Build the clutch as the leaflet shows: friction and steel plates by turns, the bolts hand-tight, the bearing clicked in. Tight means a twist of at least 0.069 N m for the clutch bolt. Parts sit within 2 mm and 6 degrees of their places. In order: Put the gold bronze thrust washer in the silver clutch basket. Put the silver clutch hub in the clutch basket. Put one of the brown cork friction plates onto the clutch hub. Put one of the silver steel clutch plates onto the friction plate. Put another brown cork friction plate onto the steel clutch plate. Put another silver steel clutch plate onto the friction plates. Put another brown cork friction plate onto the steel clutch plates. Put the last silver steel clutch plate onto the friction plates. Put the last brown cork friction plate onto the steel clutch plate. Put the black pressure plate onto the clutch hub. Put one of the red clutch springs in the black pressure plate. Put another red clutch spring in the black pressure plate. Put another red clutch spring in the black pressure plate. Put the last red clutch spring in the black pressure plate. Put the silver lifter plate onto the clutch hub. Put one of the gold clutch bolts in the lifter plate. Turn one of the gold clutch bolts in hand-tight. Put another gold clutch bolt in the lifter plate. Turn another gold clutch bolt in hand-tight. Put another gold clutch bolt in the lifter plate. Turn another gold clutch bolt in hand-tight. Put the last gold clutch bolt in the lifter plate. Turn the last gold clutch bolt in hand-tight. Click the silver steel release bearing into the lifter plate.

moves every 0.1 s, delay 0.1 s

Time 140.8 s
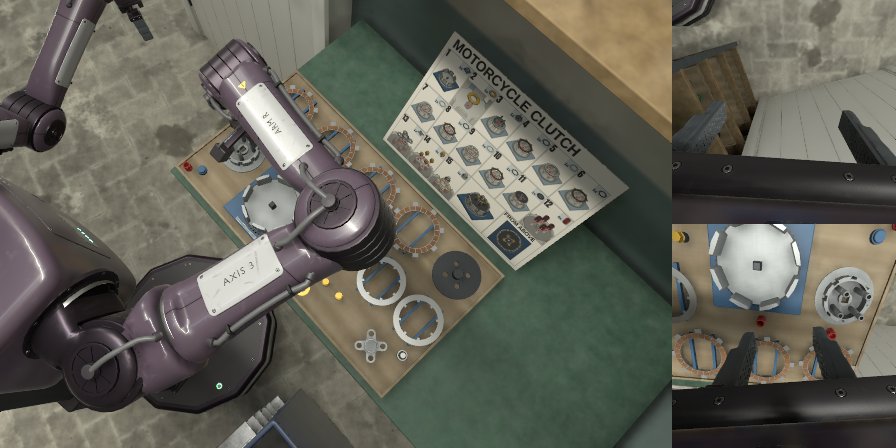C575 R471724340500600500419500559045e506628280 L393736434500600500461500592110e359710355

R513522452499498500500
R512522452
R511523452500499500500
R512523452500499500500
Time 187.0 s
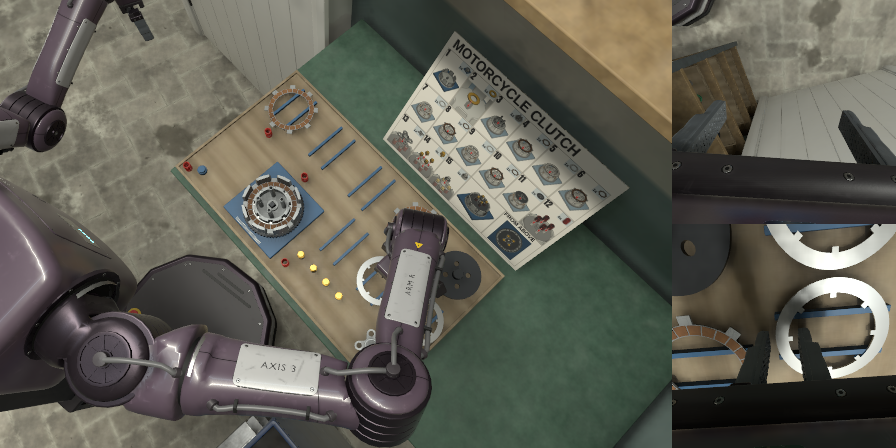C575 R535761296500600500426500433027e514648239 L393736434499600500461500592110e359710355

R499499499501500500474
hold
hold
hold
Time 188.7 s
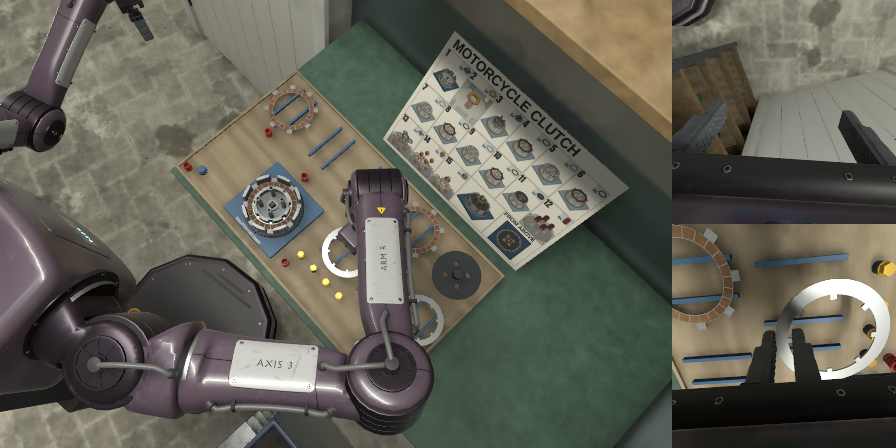C575 R515745310500600500426500433015e514643242 L393736434499600500461500592110e359710355

R458487526e499496534
R458489527e498494536
R458490527e496496538
R457492527e494498539
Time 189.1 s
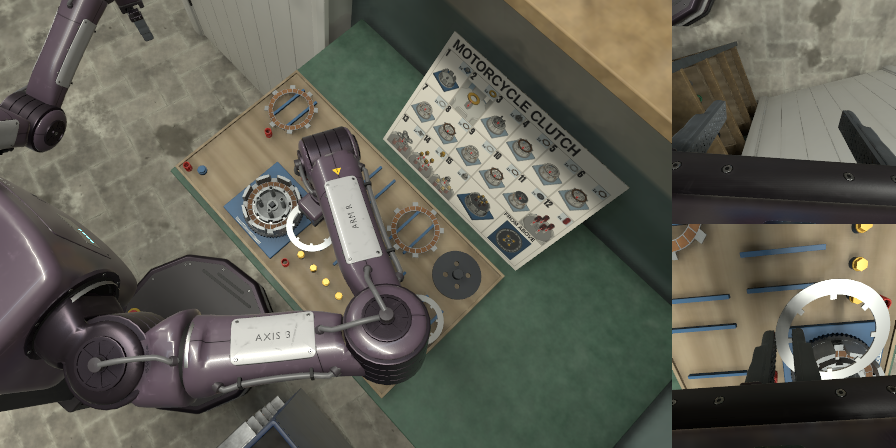C575 R494739324500600500426500433015e514640259 L393736434499600500461499592110e359710355

R458494526e492500539
R464498523e491502535
R472502517e491504529
R482505510e493503520
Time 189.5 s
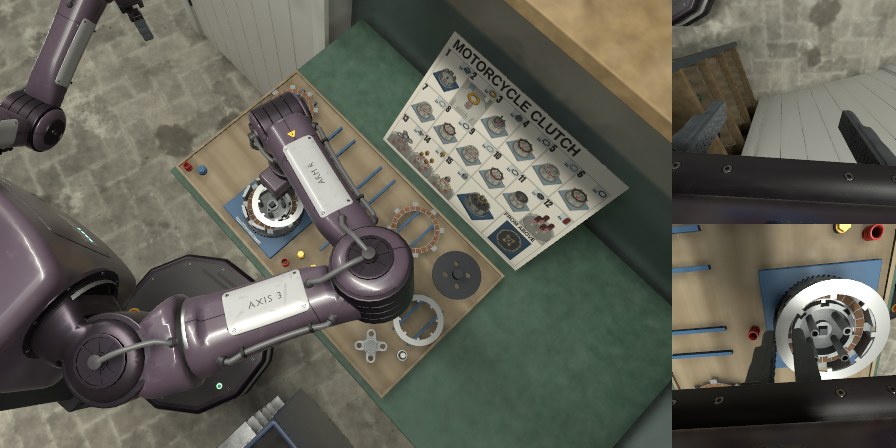C575 R478739334500600500426500433015e510641274 L393736434500600500461500592110e359710355

R491505505e496504511
R497504501e499504504
R499501499
hold
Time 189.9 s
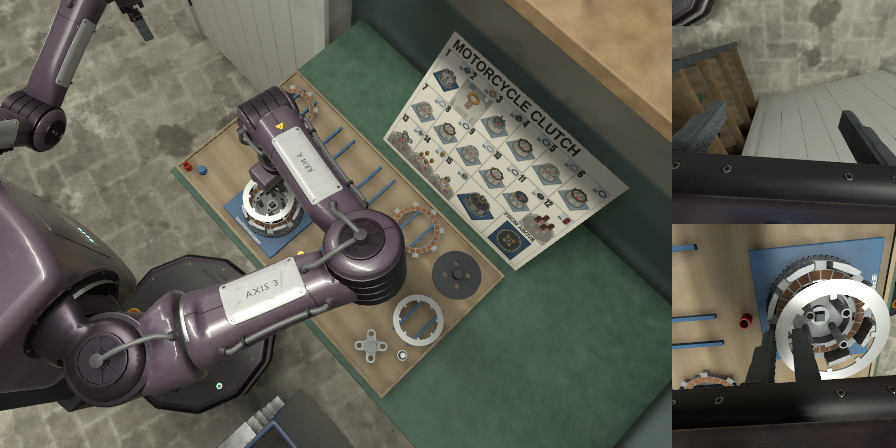C575 R476740336500600500426500433015e509642277 L393736434500600500461500592110e359711355

hold
R500506499
R500513499
R500514499
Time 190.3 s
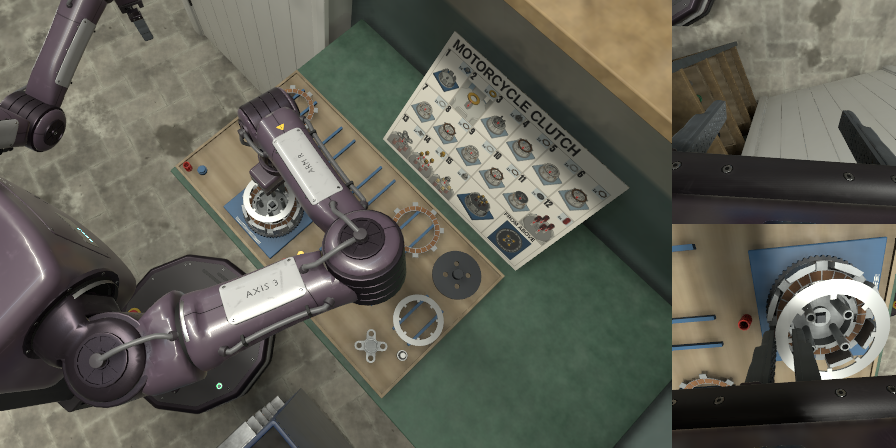C575 R476742336500600500426500433015e509643277 L393736434500600500461500592110e359710355

R500512499
R500509498
R500506498501500500515
R500503499500500500507
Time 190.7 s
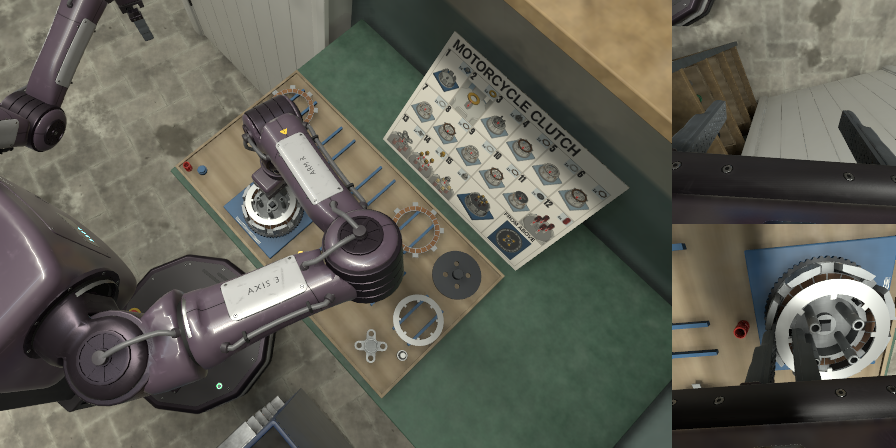C575 R476747336500600500426500433015e509646278 L393736434500600500461500592110e359710355

hold
hold
hold
hold
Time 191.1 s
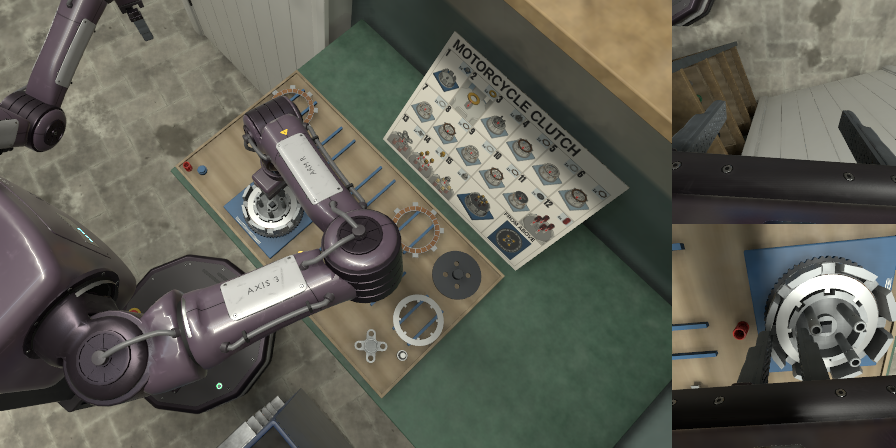C575 R476748336500600500426500433030e509646278 L393736434500600500461500592110e359710355

hold
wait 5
R500499498
hold
hold
